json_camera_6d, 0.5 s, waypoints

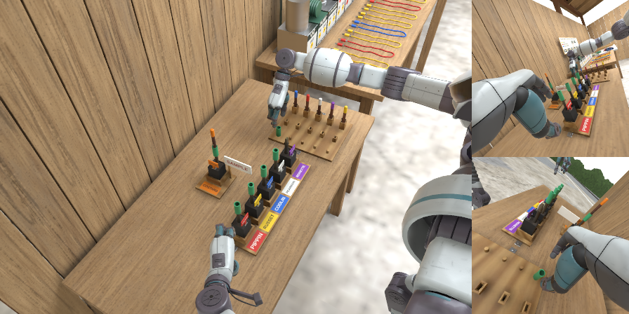R 183 -165 1671, 8 67 74, -52 66 -54, 36, tips 21 19 153, 21 96 155, 9 54 93. L -11 271 1144, 17 14 98, 18 97 -17, 68, tips 21 -14 153, 30 -102 155, 6 -102 155. Base. Camera 1242, -7 -67 -74
{"right": {"position": [0.183, -0.165, 1.671], "rotation": [0.848, 0.343, -0.403, -0.524, 0.656, -0.544], "gripper": 0.036, "thumb": [0.021, 0.019, 0.153], "index": [0.021, 0.096, 0.155], "middle": [0.009, 0.054, 0.093]}, "left": {"position": [-0.011, 0.271, 1.144], "rotation": [0.968, -0.208, -0.139, 0.184, 0.968, -0.169], "gripper": 0.068, "thumb": [0.021, -0.014, 0.153], "index": [0.030, -0.102, 0.155], "middle": [0.006, -0.102, 0.155]}, "base": [0.000, 0.000, 0.000]}

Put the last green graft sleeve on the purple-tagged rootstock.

{"right": {"position": [0.185, -0.153, 1.690], "rotation": [0.849, 0.347, -0.398, -0.523, 0.662, -0.537], "gripper": 0.036, "thumb": [0.022, 0.019, 0.153], "index": [0.021, 0.096, 0.155], "middle": [0.009, 0.054, 0.093]}, "left": {"position": [-0.011, 0.272, 1.144], "rotation": [0.968, -0.208, -0.140, 0.184, 0.968, -0.168], "gripper": 0.068, "thumb": [0.021, -0.014, 0.153], "index": [0.030, -0.102, 0.155], "middle": [0.006, -0.103, 0.154]}, "base": [0.000, 0.000, 0.000]}
